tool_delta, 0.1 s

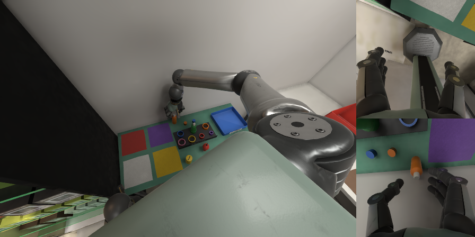R -27 683 527, -6 98 18, -95 0 -31, 54, tips 0 -36 145, 23 35 146, 0 35 147, -23 35 146. L -184 704 2, 0 100 0, 83 0 55, 126, tips 0 76 145, 23 -74 147, 0 -74 147, -23 -74 147. Base. Camera 806, 0 82 58, 100 0 0

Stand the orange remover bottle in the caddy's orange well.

R501500504500500500501t500500500i500500500m500499500r500500500 L500500500500500500500
